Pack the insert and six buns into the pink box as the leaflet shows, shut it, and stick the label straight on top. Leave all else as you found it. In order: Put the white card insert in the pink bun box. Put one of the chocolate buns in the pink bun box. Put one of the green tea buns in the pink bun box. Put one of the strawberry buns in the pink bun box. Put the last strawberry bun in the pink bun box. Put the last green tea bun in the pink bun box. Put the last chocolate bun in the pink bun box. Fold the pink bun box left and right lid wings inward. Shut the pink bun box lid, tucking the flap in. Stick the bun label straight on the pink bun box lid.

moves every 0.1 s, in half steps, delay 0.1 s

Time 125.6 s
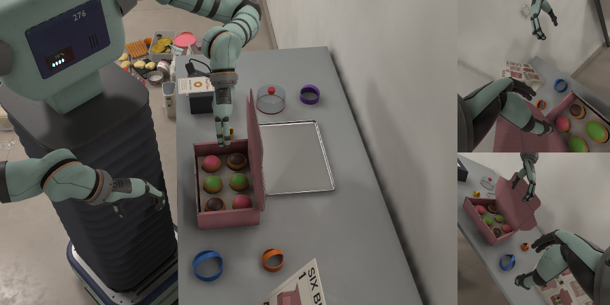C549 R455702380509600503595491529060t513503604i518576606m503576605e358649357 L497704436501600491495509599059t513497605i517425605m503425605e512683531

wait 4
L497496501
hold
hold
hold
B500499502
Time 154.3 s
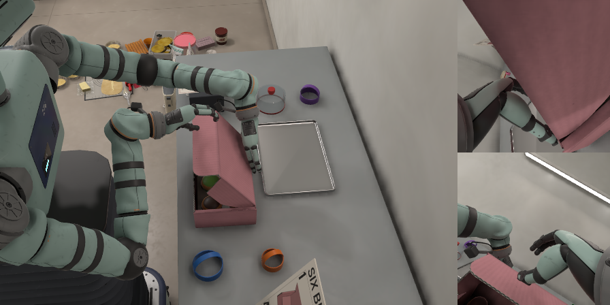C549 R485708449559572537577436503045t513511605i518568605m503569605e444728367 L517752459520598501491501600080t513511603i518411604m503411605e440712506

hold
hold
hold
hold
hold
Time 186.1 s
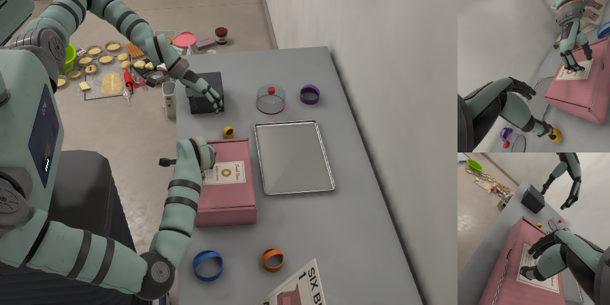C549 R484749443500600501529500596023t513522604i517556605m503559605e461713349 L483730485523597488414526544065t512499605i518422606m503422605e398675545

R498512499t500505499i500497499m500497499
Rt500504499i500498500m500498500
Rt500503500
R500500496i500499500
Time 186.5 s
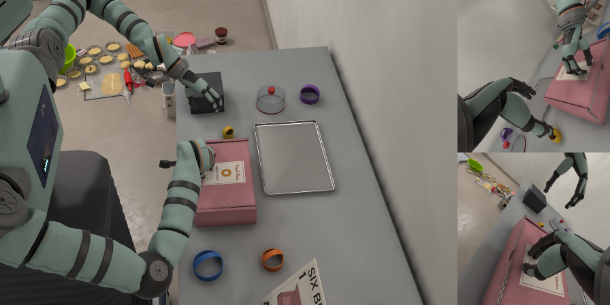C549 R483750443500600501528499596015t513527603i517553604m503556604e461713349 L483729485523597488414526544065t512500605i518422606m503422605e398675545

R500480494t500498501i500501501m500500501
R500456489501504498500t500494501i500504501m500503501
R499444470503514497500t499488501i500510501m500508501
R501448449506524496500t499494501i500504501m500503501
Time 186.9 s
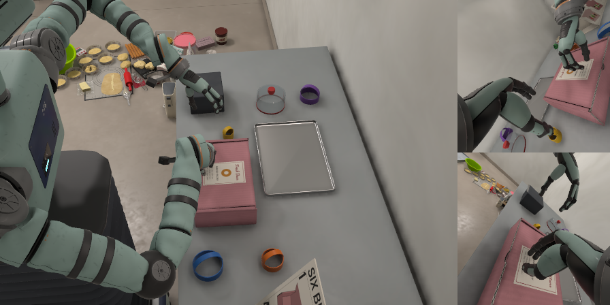C549 R484744442501600502531498595019t513525604i517555605m503557605e462711348 L484730485523597488414526544065t512500605i518422606m503422605e398675545

R501460438509528495500t500491500i500507500m500506500
R503474432509530493500t500498500i500502500m500501500
R503480432509532493500t500493500i500507500m500507500
R503482432509532493500t500498500i500502500m500501500
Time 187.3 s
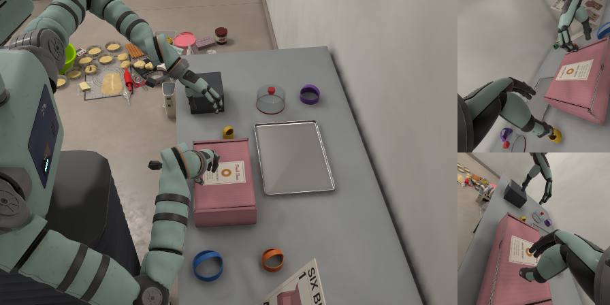C549 R485736427507599508553489584034t513516604i517563606m503563605e458712332 L483729485523597488414526544065t512500605i518422606m503422605e398675545

R503482432509532493500t500493500i500506500m500506500
R501482432507532492500t500498500i500501500m500501500
R500480434507532492500t500493500i500507500m500507500
R502480434509532493500t500498500i500502500m500502500
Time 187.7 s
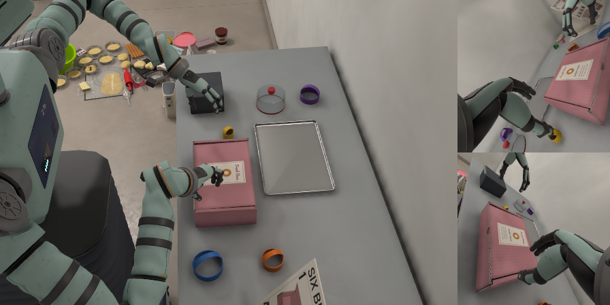C549 R486732412515598513571480568044t512511604i517567606m503568605e451715321 L483730485523597488414526544065t512500605i518422606m503422605e398675545

R503482439509528495500t500493500i500507500m501507500
R502486445507524494500t500491500i500509500m501509500
R500490468504516495500
R498496488m500505500
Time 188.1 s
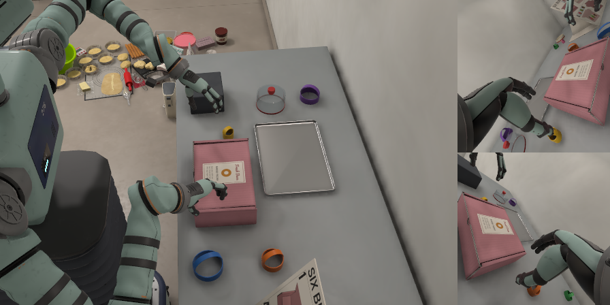C549 R487729402522596515581474553062t512502604i517577606m504577605e444717314 L483729485523597488414526544065t512500605i518422606m503422605e398675545

hold
hold
hold
hold
L497496497
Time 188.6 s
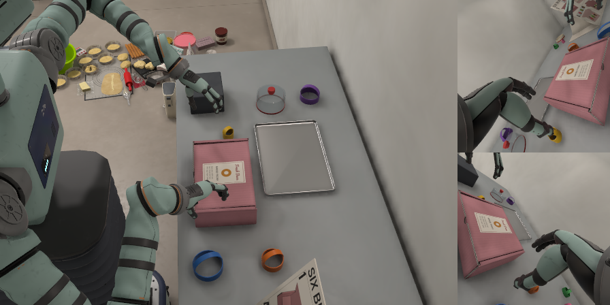C549 R487729402522597515581474553066t512500604i517579606m504578605e444717314 L483730485523597488414526544065t512500605i518422606m503422605e398675545

L497496497
L497496497
hold
hold
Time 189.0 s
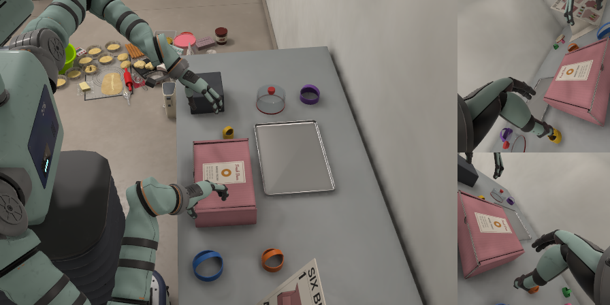C549 R487729402522597515581474553066t512500604i517579606m504578605e444717314 L483729484523597488414526544065t512500605i518422606m503422605e398675545

hold
hold
hold
hold
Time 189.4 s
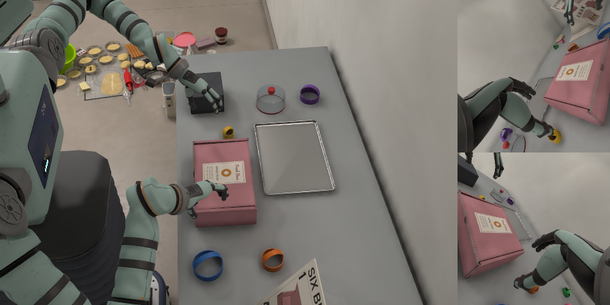C549 R487729402522597515581474553066t512500604i517579606m504578605e444717314 L483729484523597488414526544065t512500605i518422606m503422605e398675545

hold
hold
hold
hold
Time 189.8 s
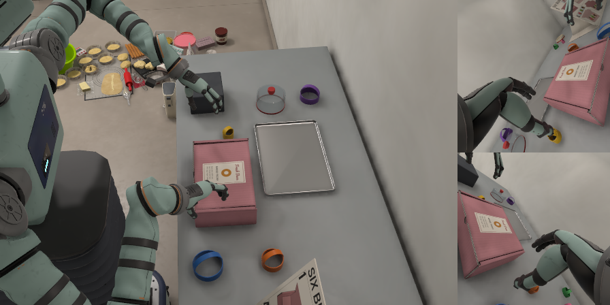C549 R487729402522597515581474553066t512500604i517579606m504578605e444717314 L483729484523597488414526544065t512500605i518422606m503422605e398675545

done
